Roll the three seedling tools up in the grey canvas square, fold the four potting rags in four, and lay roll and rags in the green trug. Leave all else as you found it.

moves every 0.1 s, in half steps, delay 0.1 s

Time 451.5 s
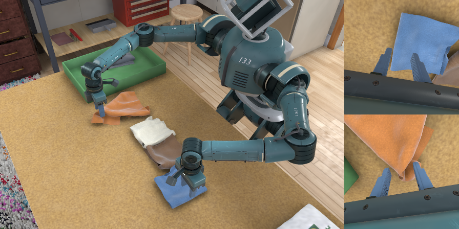C543 R424738507500600500550500413046e471676565 L514736406498600503450497587040e590669399

R502484500500508500500
R504472498500512500500
R506462498500512500500
R508452498500512500500
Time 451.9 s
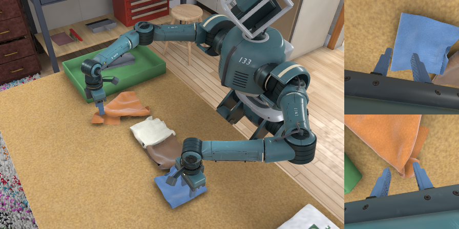C543 R424733506500600500544500410046e471675565 L514736406498600503450497587040e590669399

R508442498500512500500
R508454500500508500500
R504480500500504500500
hold
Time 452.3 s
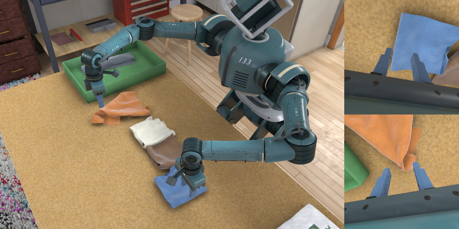C543 R426723506499600500537500407046e472669566 L514736406498600503450497587040e590669399

hold
hold
hold
R512498490500514500500
R523496481500526500500
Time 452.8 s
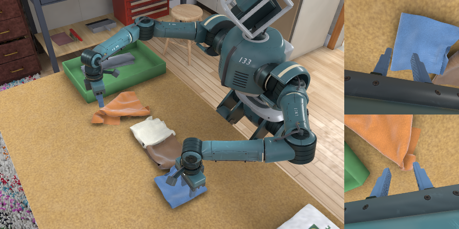C543 R426723506500600500536500407046e472669566 L514736406498600503450497587040e590669399

R527494477502532500500
R527496479502532500500
R527498479500532500500
R527498479500532500500
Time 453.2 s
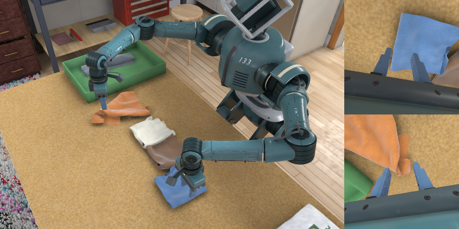C543 R433722501500600501510501401046e472668565 L514736406498600503450497587040e590669399

R529498477500532500500
R527500477502532500500
R527500477502532500500
R527500479500532500500
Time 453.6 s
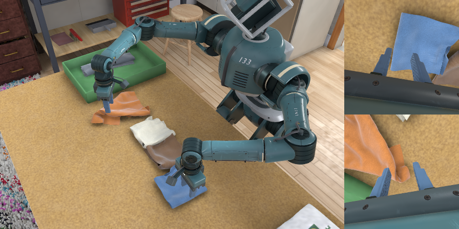C543 R438722496500600502489502401046e472668563 L514736406498600503450497587040e590669399

R527500479500532500500
R527500477500532500500
R529500477502532500500e504490484
R529502479502530498500e505490482
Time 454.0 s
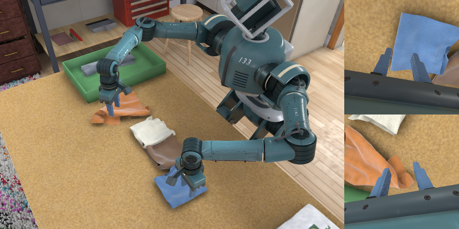C543 R444722491500600502465502406046e473667560 L514736406498600503450497587040e590669399

R529506479500530498500
R527510479500530498500
R527512477502530500500
R529514477502530500500
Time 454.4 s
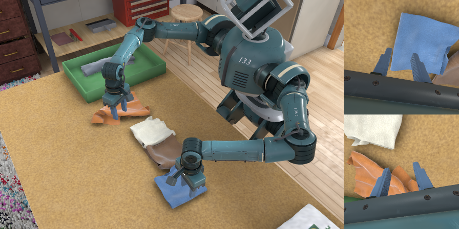C543 R450723487502600502444503417046e474666557 L514736406498600503450497587040e590669399

R529516477502530500500
R527516479500532498500
R527518477500532498500
R527520477502530500500
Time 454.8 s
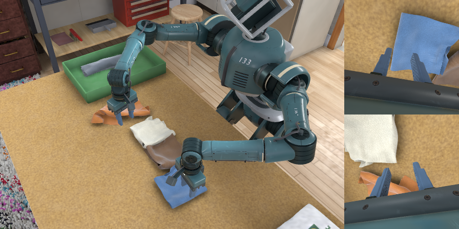C543 R456727482503600502426504432046e474667553 L514736406498600503450497587040e590669399

R529522477502530500500
R527520479500528498500
R516512488500516498500
R504504496500506500500
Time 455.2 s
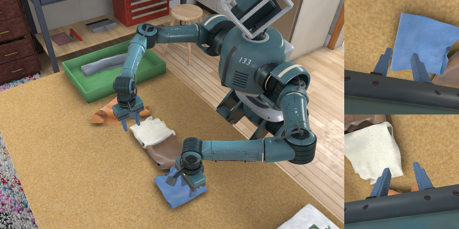C543 R462732477505600503414506450046e475669549 L514736406498600503450497587040e590669399

R500500500
hold
R502502500
R520514497
R536530493
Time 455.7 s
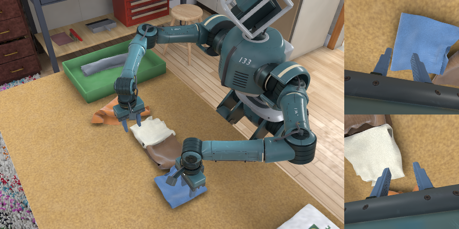C543 R463732477505600502413505450046e475669549 L514736406498600503450497587040e590669399

R536538493
R526542495
R512544498
R504542500
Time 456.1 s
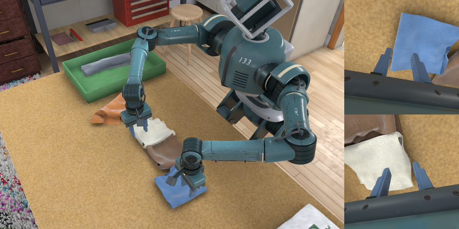C543 R469739475505600503413505450046e475672548 L514736406498600503450497587040e590669399

R500532500
R500520500
R500512500
R500506500
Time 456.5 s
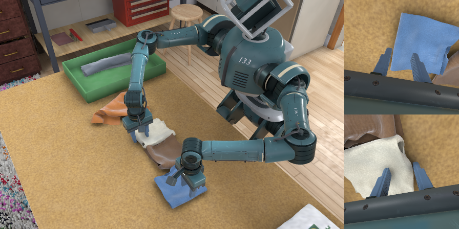C543 R470747475505600502413505450046e475676547 L514736406498600503450497587040e590669399

hold
R500502500
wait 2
R502502500500500500497
R502502500500500500496
R502502502
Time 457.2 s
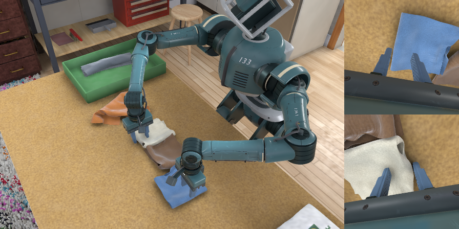C543 R470747475505600502413506450043e475676547 L514736406498600503450497587040e590669399

R502502502500500500497
hold
R500502500500500502497
hold
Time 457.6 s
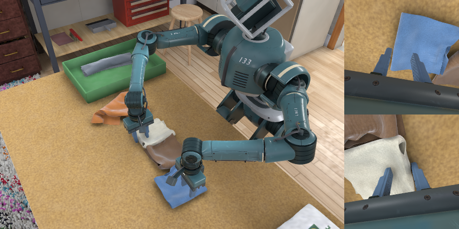C543 R470747476505600503413506450039e475676548 L514736406498600503450497587040e590669399

R500502502500500500497
R502502502
R502504502500500500497
hold
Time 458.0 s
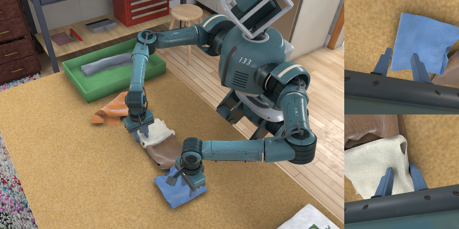C543 R471747476505600503414506450031e475676548 L514736406498600503450497587040e590669399

R502502502500500500497
hold
R502504502500500502497
hold
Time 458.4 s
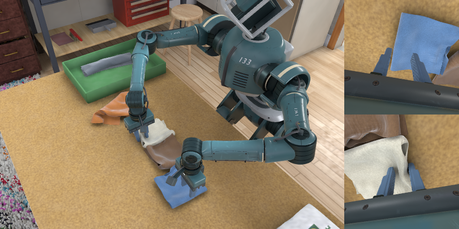C543 R471747476505600503414506450028e475676548 L514736406498600503450497587040e590669399

R502504502500500500497
R502504502
R502504502500500500497
R502504502
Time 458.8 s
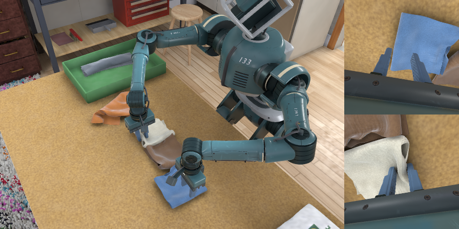C543 R472747476505600503414505450021e475676548 L514736406498600503450497587040e590669399

R502504502500500500497
hold
R502504502500500500497
R504504502
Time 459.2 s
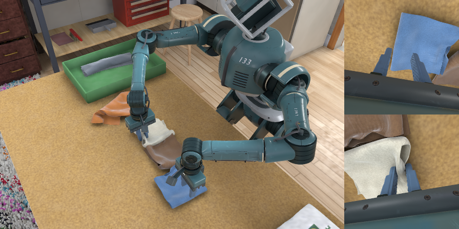C543 R472747477505600502414505450017e475676549 L514736406498600503450497587040e590669399

R502504502500500500497
R502504502
R502506502502500500497
hold
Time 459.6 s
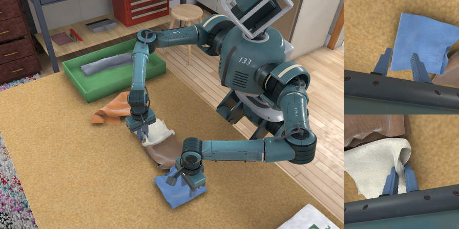C543 R473747477504600502414505450013e475675549 L514736406498600503450497587040e590669399

hold
R500506502500500500495
R500504502
R500506502500500500497
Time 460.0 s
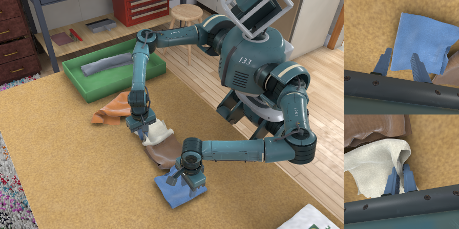C543 R473746477504600502414505450008e475675549 L514736406498600503450497587040e590669399

hold
R500506502500500500497
hold
hold
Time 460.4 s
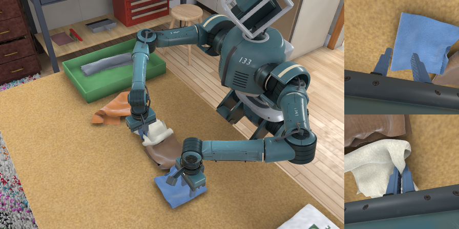C543 R473746477504600502414505450005e475675549 L514736406498600503450497587040e590669399

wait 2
R500498504
R500490506
R500482506
R500472508
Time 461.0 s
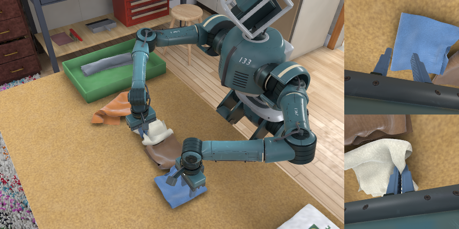C543 R473744478504600502414505450004e474674550 L514736406498600503450497587040e590669399

R504464510
R506462512
R510456514e500468514
R510454516
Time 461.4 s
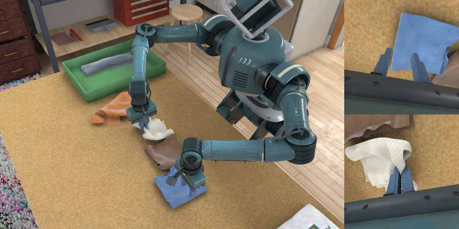C543 R474737480504600502414505450004e474671553 L514736406498600503450497587040e590669399

R506470512
R502490504
R500500500502500498500
hold
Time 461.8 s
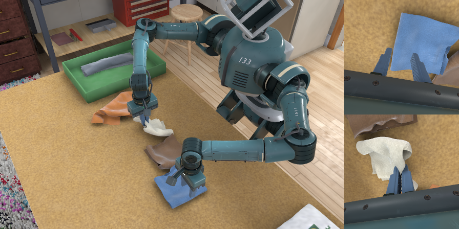C543 R475731482504600502414505450004e474666555 L514736406498600503450497587040e590669399

R500500498500500500500
hold
R500500500
hold
R502494502
R508472506
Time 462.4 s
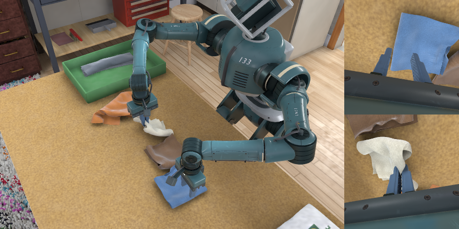C543 R475731482505600503414505450004e474666555 L514736406498600503450497587040e590669399

R514450510
R516440516
R515440518
R515440520
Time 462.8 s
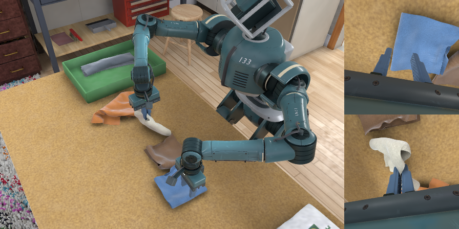C543 R478721485504600502414505450004e475660559 L514736406498600503450497587040e590669399

R513442524
R509438530500500502500
R503434538498498504500
R499432546
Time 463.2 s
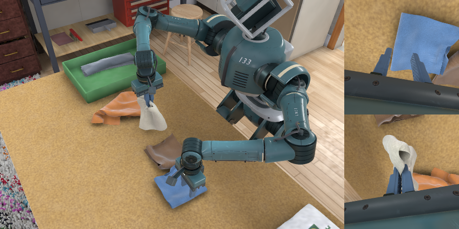C543 R480707490503600502414504450004e475654566 L514736406498600503450497587040e590669399

R492438556498498502500
R490452562498498504500e508478562
R490468566
R490484570500500504500
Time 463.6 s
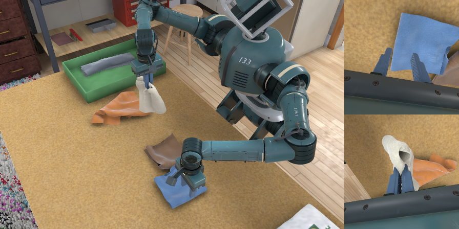C543 R479696501501600500414501449004e476650576 L514736406498600503450497587040e590669399

R488496572498498504500
R484500578
R482500583498500502500
R479500587498500504500
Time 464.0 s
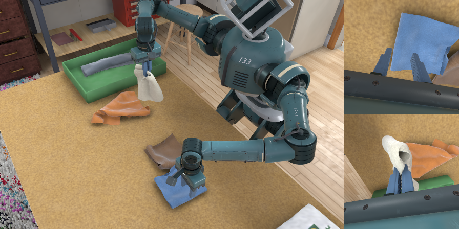C543 R475694519498600498415498448004e479654597 L514736406498600503450497587040e590669399

R477500591500498504500
R475500593500498504500e534526583
R475500595498498504500e540528579
R479500595e542534575
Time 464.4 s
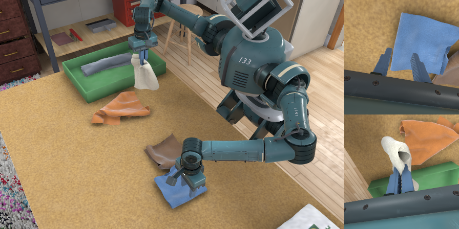C543 R470694540495600497415494447004e486660615 L514736406498600503450497587040e590669399

R479500595500498502500
R479500591500498504500
R483500588498500504500
R488500584498500504500
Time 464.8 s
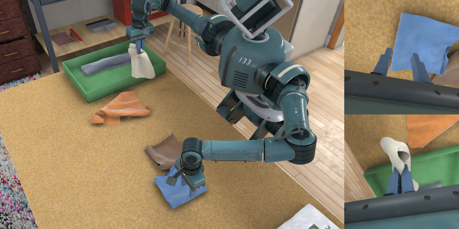C543 R466694558493600496416492446004e493667626 L514736406498600503450497587040e590669399

R492500580
R496502576500498502500
R500506572
R504512570500498500500
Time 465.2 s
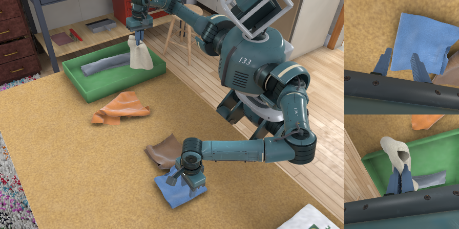C543 R464694578491599494417489446004e506676638 L514736406498600503450497587040e590669399

R506518568
R510522566
R512522566500498500500
R514522564
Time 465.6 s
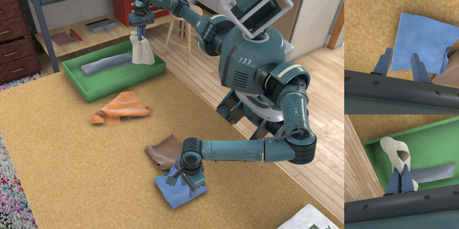C543 R466698593491599494417489445004e516684644 L514736406498600503450497587040e590669399

R514522556
R509514532
hold
R500500500
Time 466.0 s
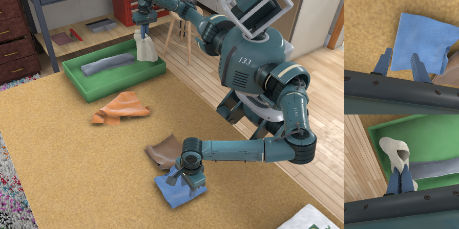C543 R468702602491599494418489444004e523687646 L514736406498600503450497587040e590669399

hold
hold
hold
hold
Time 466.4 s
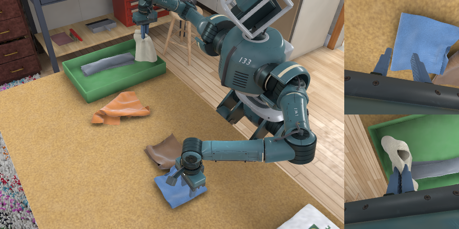C543 R468702602491599494418490444004e523687646 L514736406498600503450497587040e590669399

hold
hold
hold
hold
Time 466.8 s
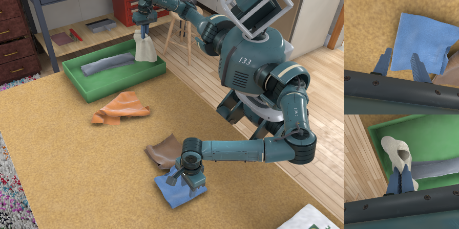C543 R468702602491599494418490444004e523687646 L514736406498600503450497587040e590669399

hold
hold
hold
hold
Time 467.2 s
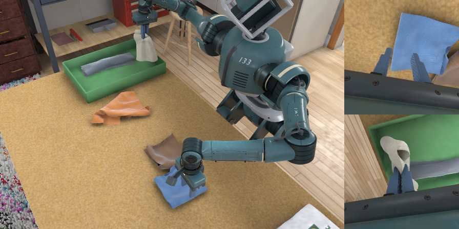C543 R468702602491599494418490444004e523687646 L514736406498600503450497587040e590669399

hold
hold
hold
hold
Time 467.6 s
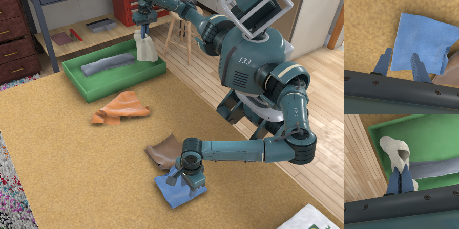C543 R468702602491599494418490444004e523687646 L514736406498600503450497587040e590669399

hold
hold
hold
hold
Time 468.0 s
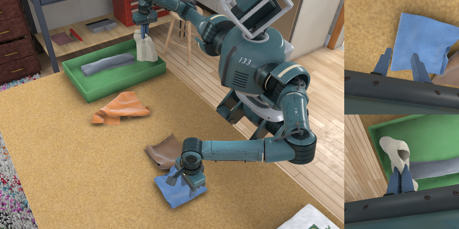C543 R468702602491599494418490444004e523687646 L514736406498600503450497587040e590669399

hold
hold
hold
hold
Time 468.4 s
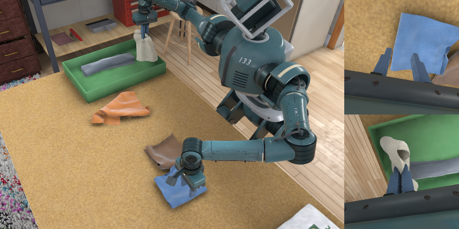C543 R468702602491599494418490444004e523687646 L514736406498600503450497587040e590669399

R500522502502500498500e514492506
R500542504504500496500
R500546504504498494500
R500540502504498494500
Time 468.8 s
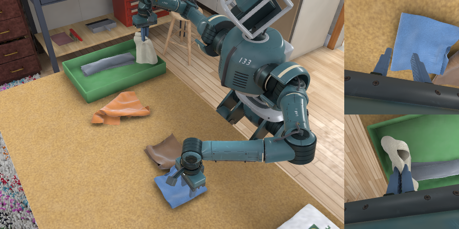C543 R468708603494600496417493444004e525686647 L514736406498600503450497587040e590669399

R496536496504500492500
R488530492506502490500
R478526487508500490500
R474524483508500490500
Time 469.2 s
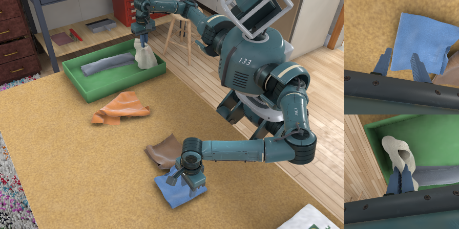C543 R466715602500600500417500444004e521684646 L514736406498600503450497587040e590669399

R476522483506500490500
R478520485506500490500
R478520485506500492500
R478520485506500492500
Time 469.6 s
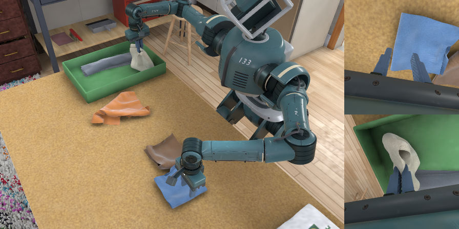C543 R462720599507600505418509444004e515681643 L514736406498600503450497587040e590669399

R478520485506500492500
R478520485506500490500
R478522485506500490500
R478524485506500490500
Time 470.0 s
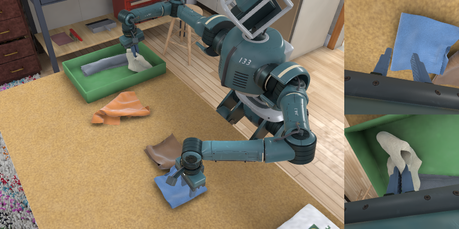C543 R457724595514599510418517445004e507679638 L514736406498600503450497587040e590669399

R478524483506500490500
R478526483506500490500
R478526485506498490500
R478526487506498490500e467492467
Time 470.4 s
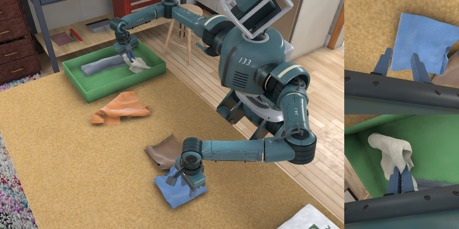C543 R452731592523596515420527446004e496678631 L514736406498600503450497587040e590669399

R482524489506500492500e469490469
R482522489506500494500
R484524490506500494500
R486524490506500492500
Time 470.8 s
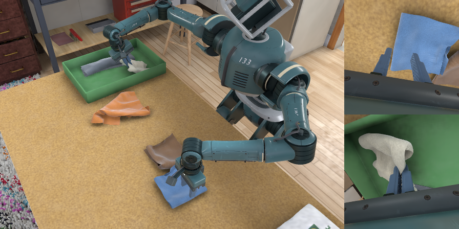C543 R448735589528594519422534447004e492677626 L514736406498600503450497587040e590669399

R488522492504500492500
R490520494504500494500
R494514496504500496500
hold
